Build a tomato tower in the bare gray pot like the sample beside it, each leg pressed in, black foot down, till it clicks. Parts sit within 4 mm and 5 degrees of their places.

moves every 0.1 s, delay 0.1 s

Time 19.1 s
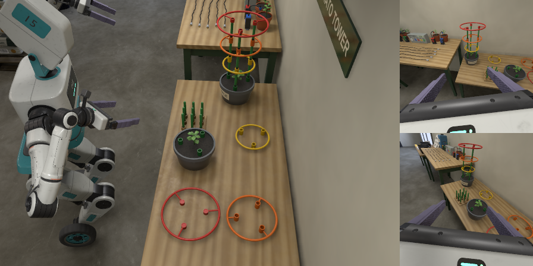C547 R429724484554552566575505434128e370743392 L395704634585551511518490402128e293725653

hold
B504500498
B515500493
B529500486
B542499479
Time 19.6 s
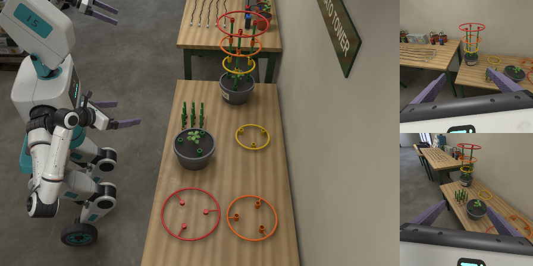C547 R432724483555552565574504433128e371743392 L400704634586551510517490402128e297725654

B551499474
B557498471
B560498470
L501500499 B559499471
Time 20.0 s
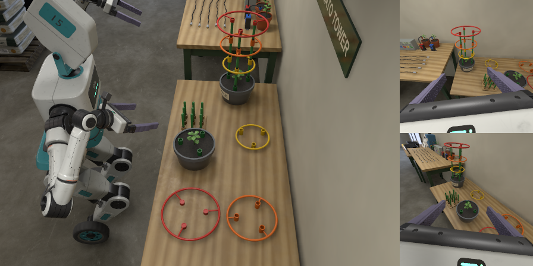C547 R451724478560552560569504428128e382743392 L432704631586551503509490401128e327725658

R500500499 B553499474
B544499478
B532499484
R499500501 L498499501 B518500491
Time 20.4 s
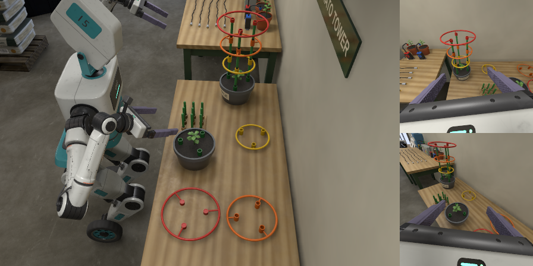C547 R470724471565552556563505423128e395743391 L462704625586551496501490401128e362725661

hold
hold
hold
hold
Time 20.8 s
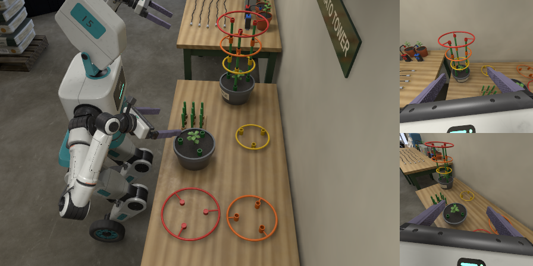C547 R471724471565552555563505422128e398743390 L465704625586551495501490401128e368725661

hold
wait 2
R500503500e500503500 L500503500e500503500
R500510500e500510500 L500510500e500510500
R500517500e500517500 L500517500e500517500
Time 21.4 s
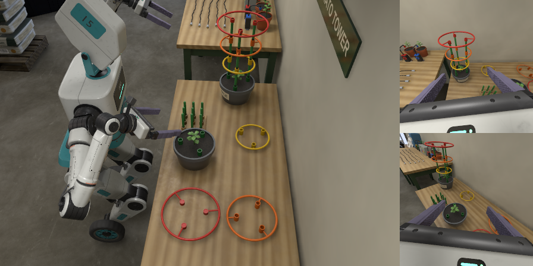C547 R472725471565552555562505422128e397743390 L465705625586551495501490401128e368725661

R500523500e500523501 L500523500e497521499
R500526500e501528502 L500526500e493522498
R500523500e501525501 L500523500e495520498
R500519500e500519500 L500519500e500519500
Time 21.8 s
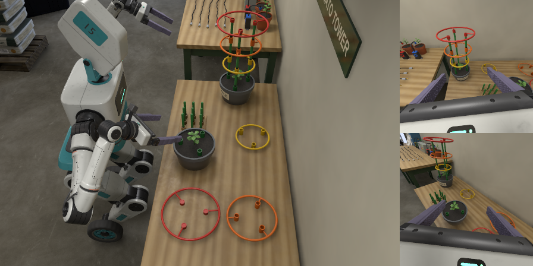C547 R472734471565552555562505422128e398754391 L465714625586551495501490401128e366734660

R500516500e500515499 L500516500e502518501
R500519500e500518500 L500519500e501519500
R500520500e500520500 L500520500e500520500
R500519500e500519500 L500519500e501519500
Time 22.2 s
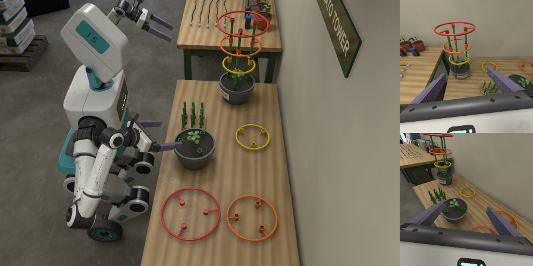C547 R472743471565552555562505422128e398762391 L465723625586551495501490401128e366742660

R500517500e500516499 L500517500e502518501
R500513500e498510498 L500513500e508518502
R500506500 L500507500e507510502
hold
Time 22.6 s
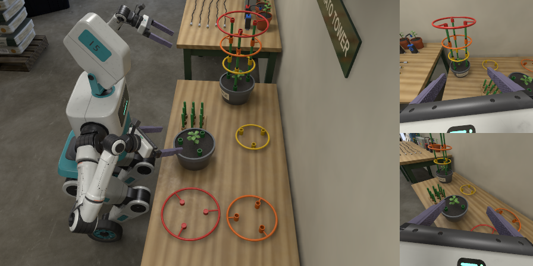C547 R472750471565552555562505422128e398769390 L465730625586551495501490401128e368751661

L500500500
hold
R500501500
L501502499500500500460
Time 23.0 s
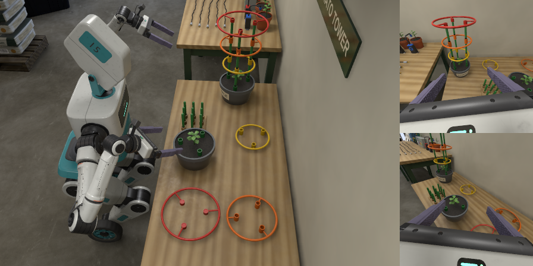C547 R472750471565552555562505422128e397769390 L465730625586551495501490401128e368751661

L507511493501501501460
L514523486501501502460
L521533479501501503460
L525539476502502504460
